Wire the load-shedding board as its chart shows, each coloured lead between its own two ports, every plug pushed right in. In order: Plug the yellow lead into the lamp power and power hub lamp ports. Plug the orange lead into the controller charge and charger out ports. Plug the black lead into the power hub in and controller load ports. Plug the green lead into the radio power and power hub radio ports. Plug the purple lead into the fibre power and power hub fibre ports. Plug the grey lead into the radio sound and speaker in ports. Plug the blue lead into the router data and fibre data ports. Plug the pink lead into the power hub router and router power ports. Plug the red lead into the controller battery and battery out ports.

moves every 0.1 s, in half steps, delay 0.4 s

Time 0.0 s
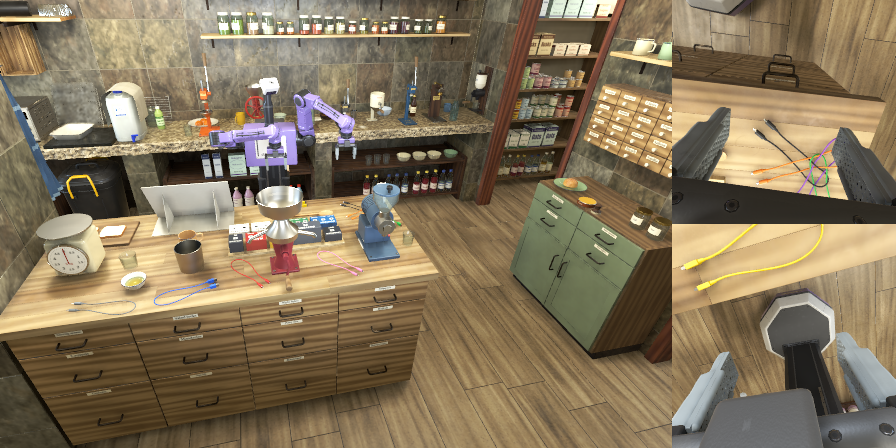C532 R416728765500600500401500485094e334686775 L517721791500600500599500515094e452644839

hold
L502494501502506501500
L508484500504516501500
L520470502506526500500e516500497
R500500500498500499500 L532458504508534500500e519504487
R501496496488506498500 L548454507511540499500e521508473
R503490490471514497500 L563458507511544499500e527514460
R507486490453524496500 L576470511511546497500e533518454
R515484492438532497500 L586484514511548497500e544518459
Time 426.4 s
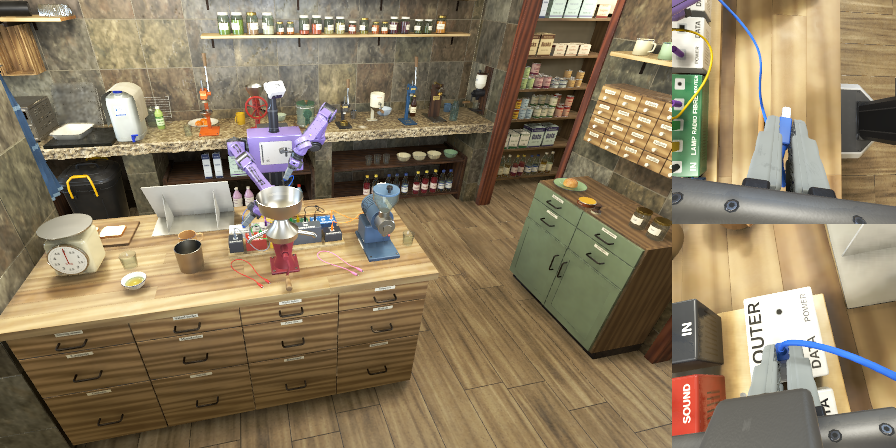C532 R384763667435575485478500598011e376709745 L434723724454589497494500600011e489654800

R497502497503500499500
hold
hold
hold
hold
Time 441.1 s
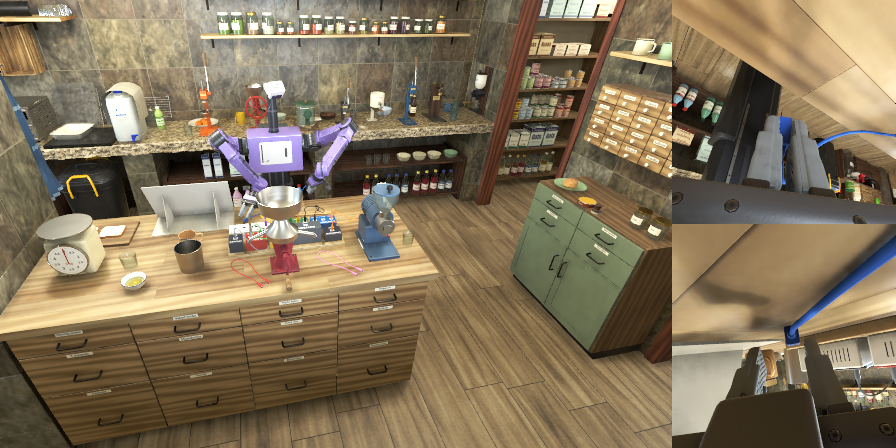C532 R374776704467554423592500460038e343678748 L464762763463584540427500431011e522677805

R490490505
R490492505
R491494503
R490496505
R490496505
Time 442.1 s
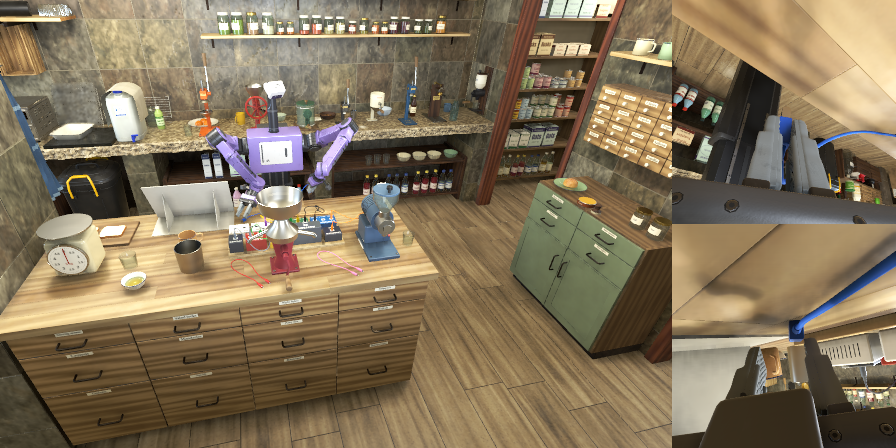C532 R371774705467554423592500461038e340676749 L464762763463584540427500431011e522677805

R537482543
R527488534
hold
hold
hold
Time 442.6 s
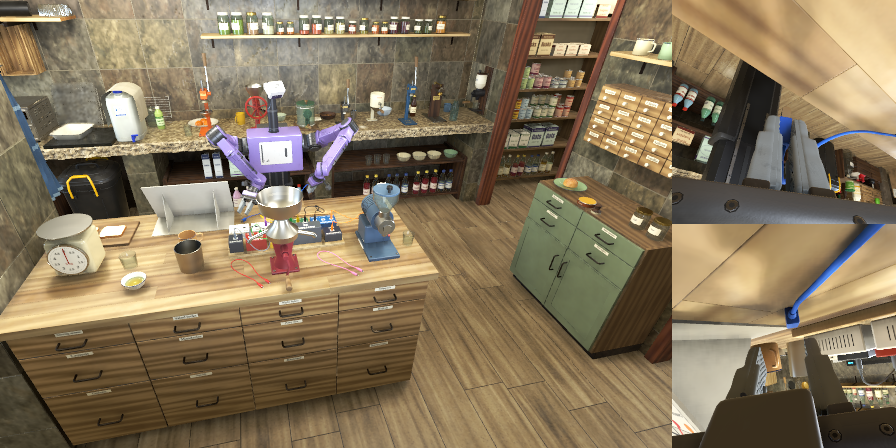C532 R373771708467555423592500460038e341673750 L464762763463584540427500431011e522677805

R500500500
hold
R500506494500502500490e509502499
R497516482500508500500
R493524475500510500500
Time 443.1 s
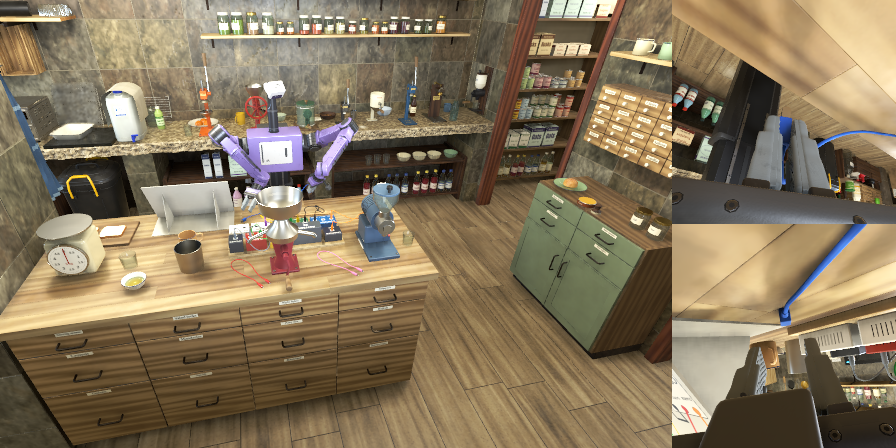C532 R377769713467554423592500460038e344672751 L464762763463584540427500431011e522677805

R492528470500512500500
R493528475
R495526477500508500500
R495524482
R494522486
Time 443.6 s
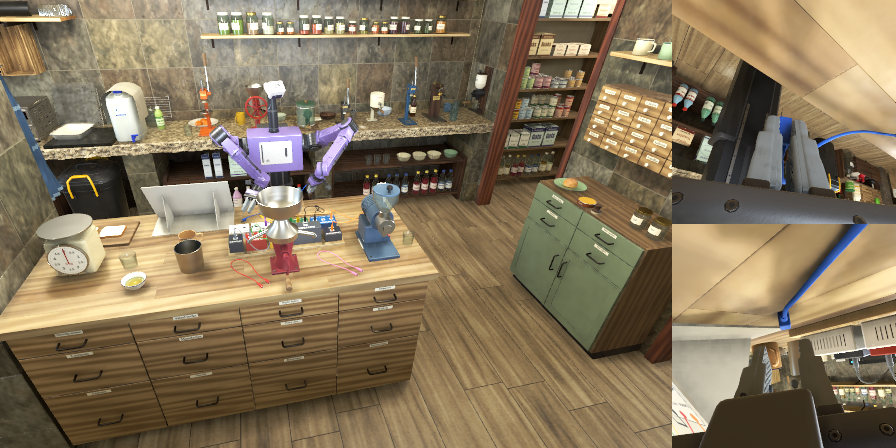C532 R376771711464554424591500458028e346674750 L464762763463584540427500431011e522677805

R495520488
R496518492
R497514495
hold
hold
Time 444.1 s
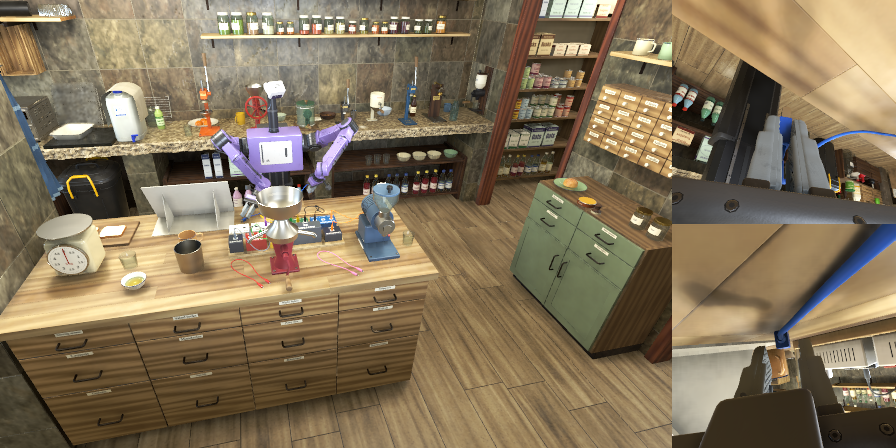C532 R375776707460554426588500453028e347679747 L464762763463584540427500431011e522677805

hold
R498504499500500500472
hold
hold
hold
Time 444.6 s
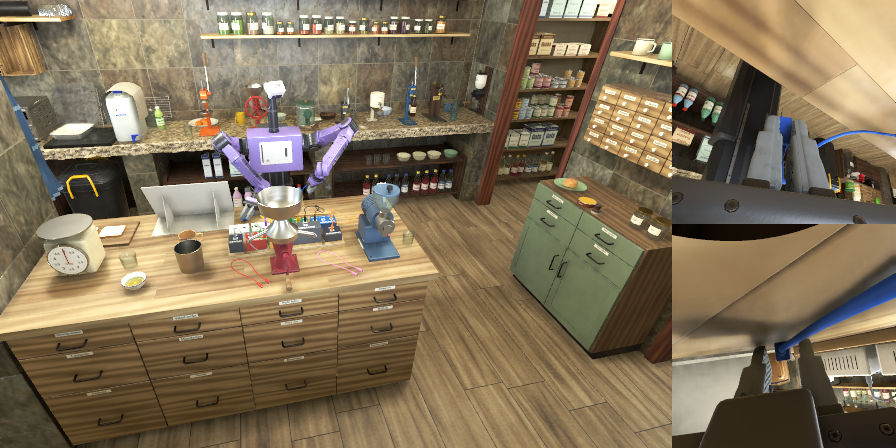C532 R375778706460554426588500453028e347680746 L464762763463584540427500431011e522677805

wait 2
R498492499 L482494476500506500500
R500476500 L466488449500512500500
R505448497 L443482421500516500500
R511426497 L428478402500516500500
R525404495505494497500 L417476390500516500500
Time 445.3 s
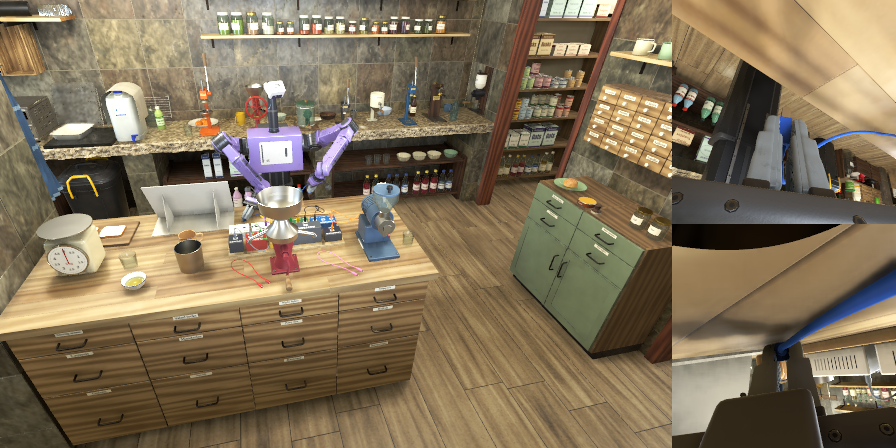C532 R375778706461554426588500453011e348680746 L464762763462584540427500431011e522677805

R534392492510484495500 L412474385499516502500
R540398487519468491500 L412476387499516502500
R538414485531454489500 L414476392499516502500
R538430480539442489500e372490548 L423480405497516501500
R534440477543436490500 L435482419497514501500
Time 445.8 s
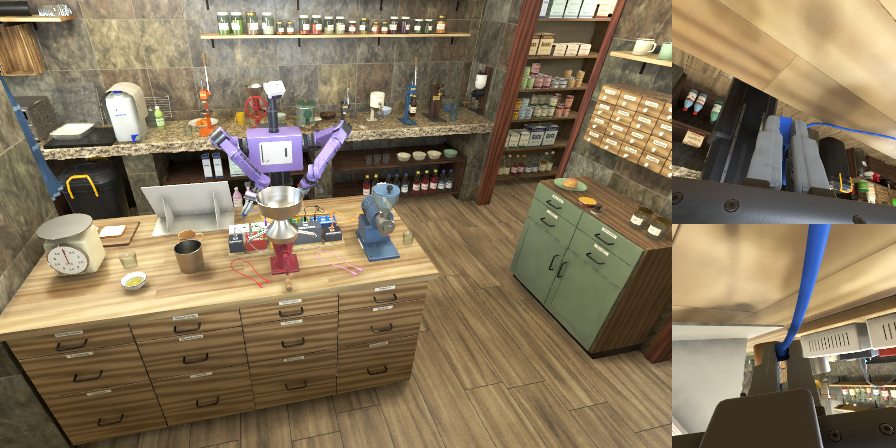C532 R376768705461555426589500454011e344674750 L454759748467584544421501439011e509677790

R533448475544432493500 L457488445497512501500
R529454474545430495500 L475492467499508502500
R528460471548430500500 L490496484
R524464470549430505500 L496498492500502500500
R521470467547430510500
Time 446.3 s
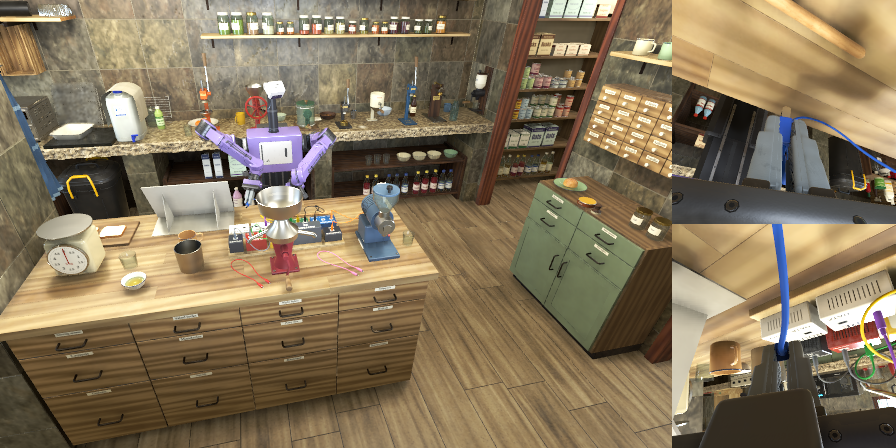C532 R384751702487572432598502483011e322668759 L438754727472583548414501449011e487683774

R517474466546428514500 L501500498
R516478463544428520500
R513482464543428524500
R513484464539428529500
R511488464534428532500
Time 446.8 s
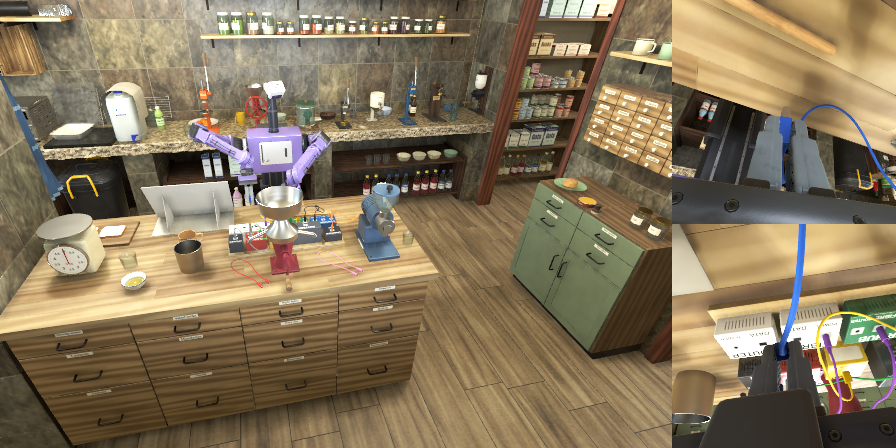C532 R389743696512591460595501531011e313673760 L434753723473583548412500452011e481686771

R508490461531428535500
R504494459528428538500
R502500459522428543500
R500504458517428545500
R497510457513428546500
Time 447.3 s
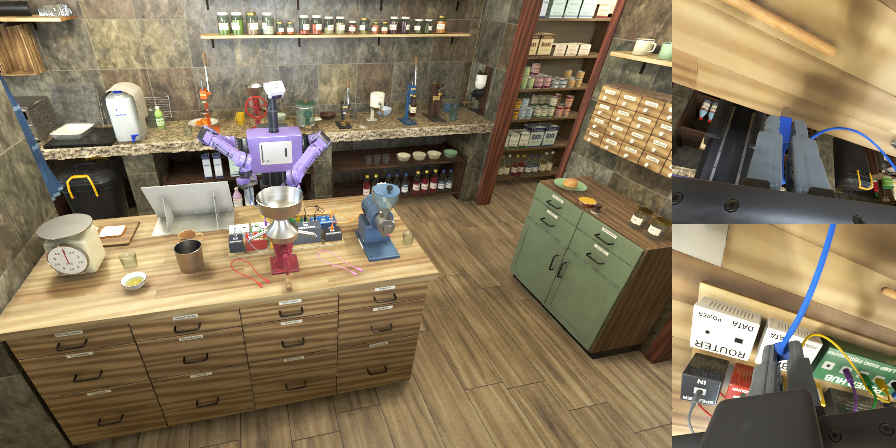C532 R391739688506600494569500573011e330675751 L434753723474584548412500452011e481686771

R493514456508430547500
R485524453504430547500
R479534452500434546500
R474556450496446539500
R469572451495462528500
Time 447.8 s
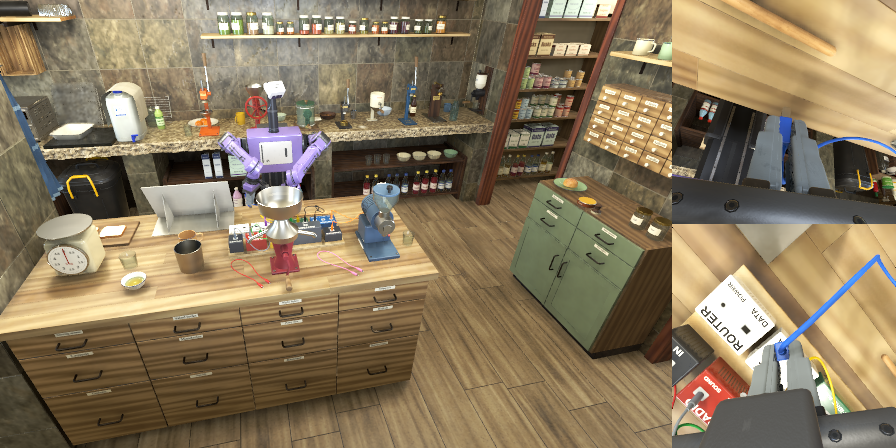C532 R391740680476597507525499597011e359682746 L434753723474583548412500452011e481686771

R471578459497478516500
R475574471
R483558482
R488542492
hold
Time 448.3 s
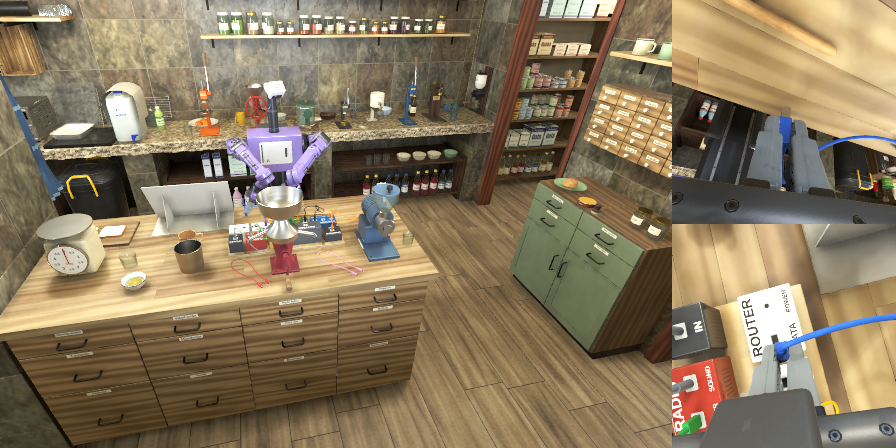C532 R388748671449586492484499599011e372693746 L434753723474584548412500452011e481686771

R498512499
hold
hold
hold
hold
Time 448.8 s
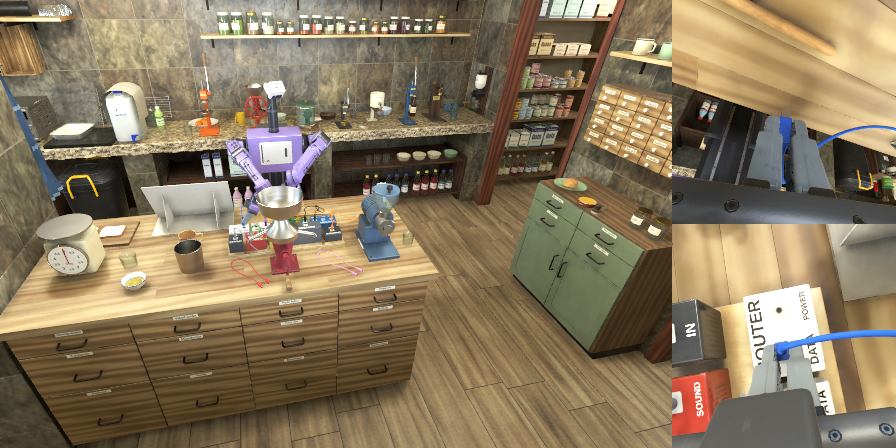C532 R384759667447584489479499598011e371700744 L434753723474583548412500452011e481686771

R499500502
R501502503500498500500
R501506503
R501510503
R499514502
R500516500
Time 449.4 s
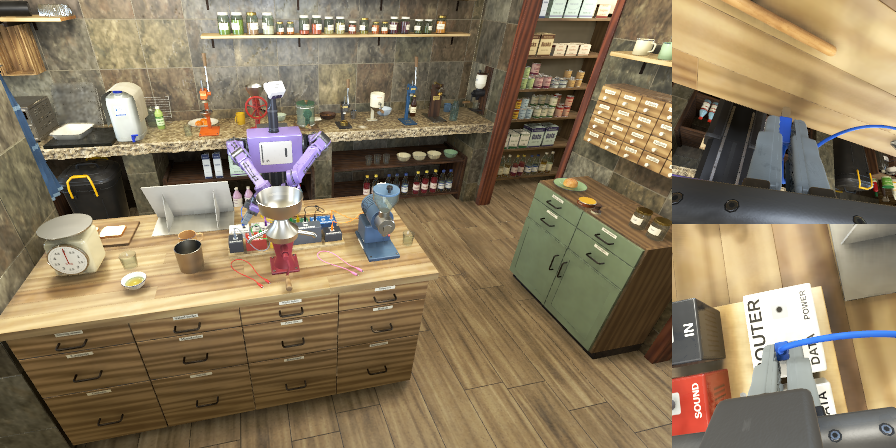C532 R384760667447584489479499598011e371701744 L434753723474583548412500452011e481686771

R500516500
R499516502
R499518502500500500500
R499520502
R500524500
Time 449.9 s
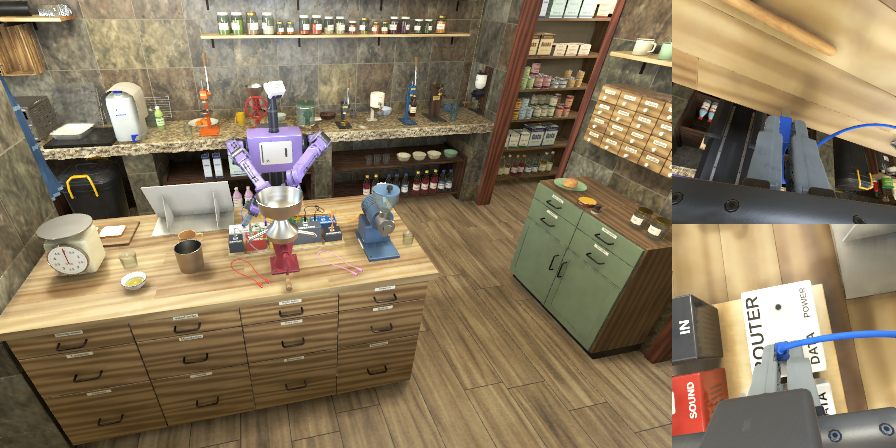C532 R385762667447584489478500598011e371701744 L434753723474583548412500452011e481686771

R500526500
R498528499
R498528499
R498530499
R499504496500500500500
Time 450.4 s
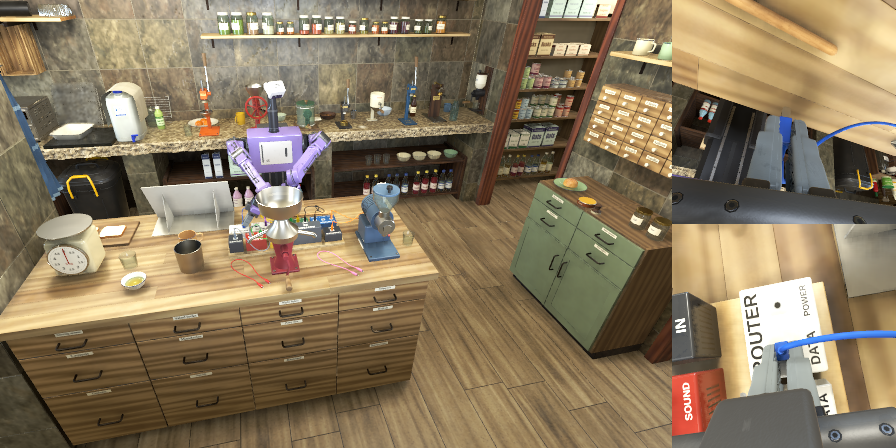C532 R385764667446583488478501598011e371702744 L434753723474584548412500452011e481686771

R499504497503500497500
hold
hold
hold
hold
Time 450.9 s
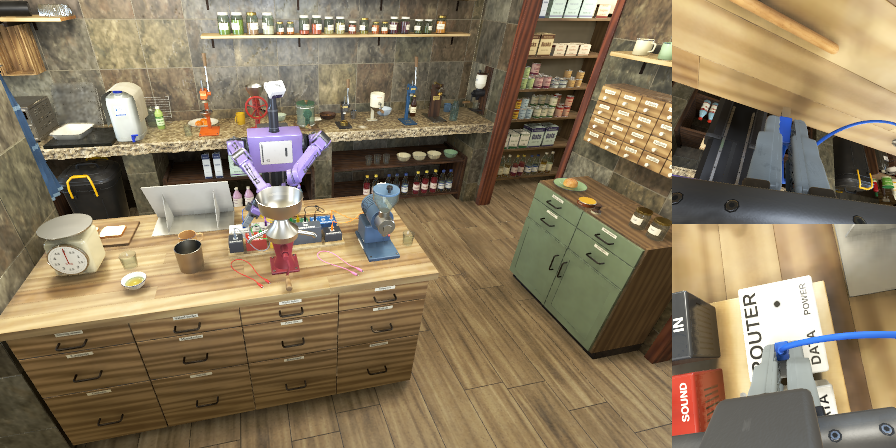C532 R385764667445583487478501598011e372703744 L435753724474584548412500452011e481686771

R498504499501500498516
hold
hold
R501500503
R501496503
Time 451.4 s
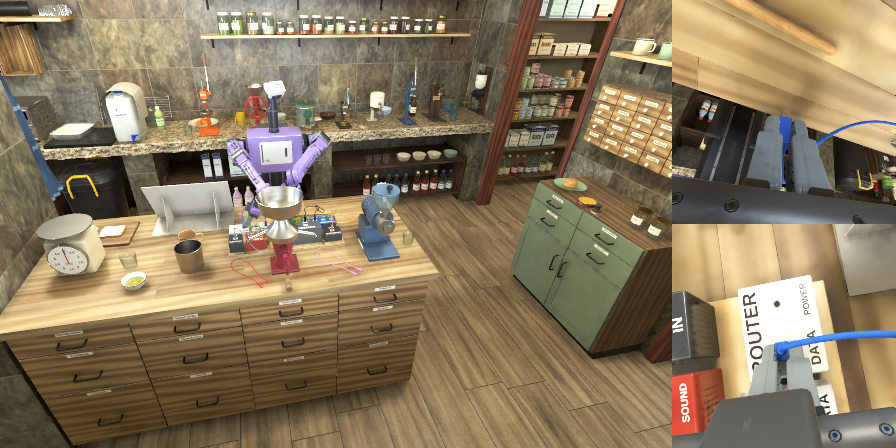C532 R385764667446584488478500598011e371703744 L434753723474584548412500452011e481686771

R507486504
R511472504
R522450505
R529428507 L500500500500502500500
R532398512 L497502501494514505500
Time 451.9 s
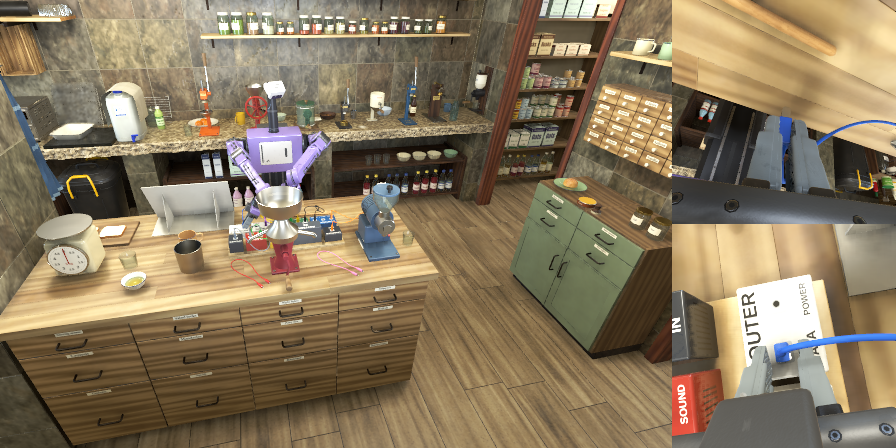C532 R385765667447584488478500598027e371702744 L434753723474583548412500452011e481686771

R528376517 L494502505488528511500
R507362523501500496500 L487502502481546519500
R485360529502498492500 L477498499476558524500
R456368532505496485500 L470496495473566527500
R439376540507494477500 L463494492470568528500
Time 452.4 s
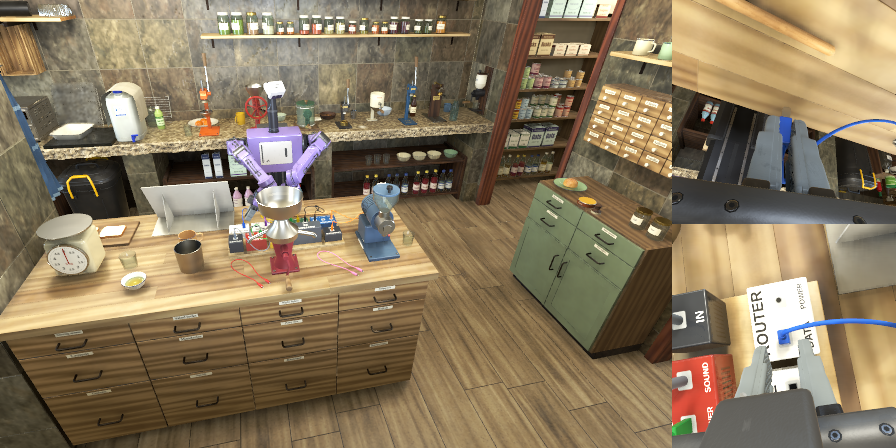C532 R389751668447584488478500598027e374698745 L434753723474584548411499455011e481686771

R433380546509492471500 L462496488470568528500
R439382554510490468500 L462498486471566526500
R450384560511490466500 L465500485471566526500
R461386565511488464500 L465502485469564524500
R475390568514488462500 L466504483469564524500
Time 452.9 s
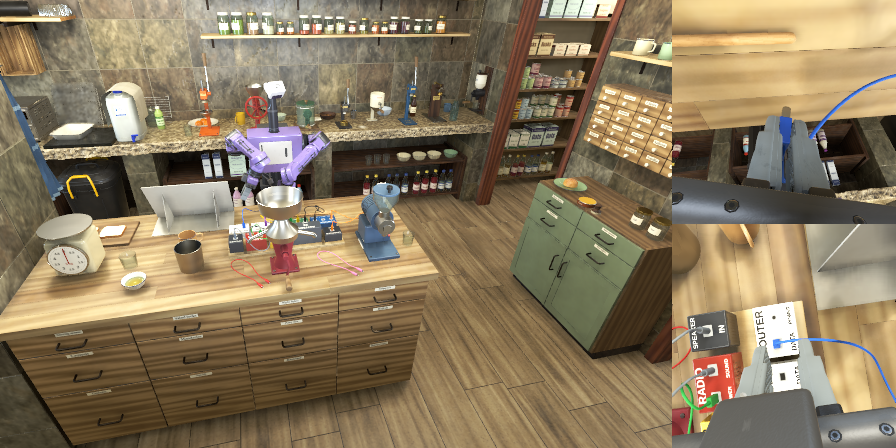C532 R384724674455589489476500597027e365678750 L429753722479588543403478497011e480686771

R489396570514488461500 L467506484469564524500
R506410567517488459500 L468508482470564522500
R519426558516488461500 L471510480468564521500
R526450546515490467500 L474510482466564521500e503500499
R522468530513492473500 L477512480466564521500e508502500
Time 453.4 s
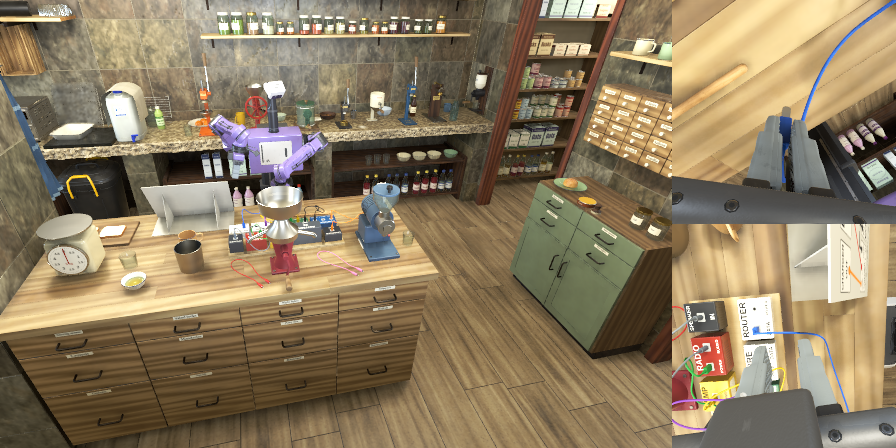C532 R375701686479597492468500595027e344662759 L422753719481592533418466546011e477687770

R516484517508494482500 L481514481464566520500e514500502
R508492509 L483514482462566520500
L486512483463564518500
L490510484464560516500
L494504486467554513500
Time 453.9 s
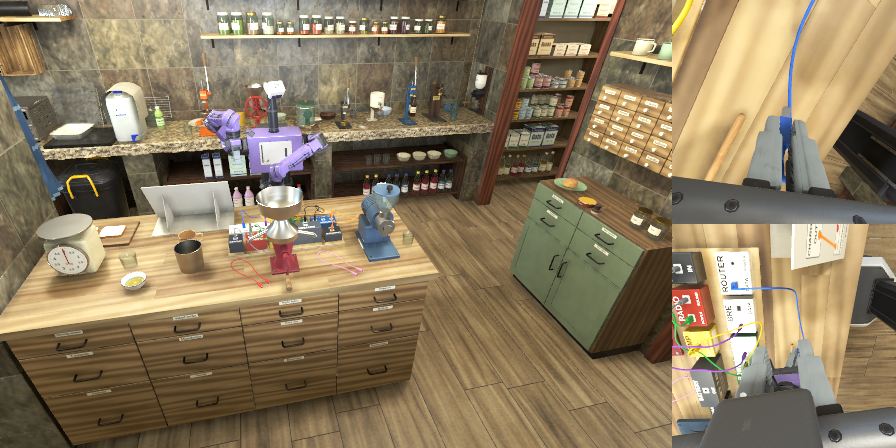C532 R379689696503600501461500592027e335658764 L416755715479596521454472584011e477688770

L497500489470546509500
L498498493479532506500
hold
hold
hold
